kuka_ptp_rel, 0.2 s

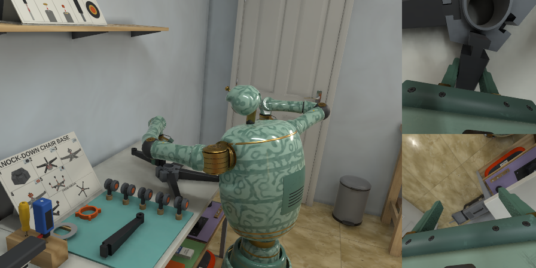R joints 61 113 -36 133 142 -105 61, 328 -428 161, 0 -1 -100, 0 100 -1, 110. L joints 98 17 -79 67 119 -117 93, 631 107 60, -1 0 -100, -8 100 0, 36. Torso joints 188. Base. Camera -636 1159 791, 64 -70 -32, -72 -69 7

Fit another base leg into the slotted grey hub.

L: PTP_REL {A1 -0.48, A2 -0.12, A3 0.00, A4 -0.26, A5 -0.67, A6 0.51, A7 -0.44}
L: GRIP(26.3)
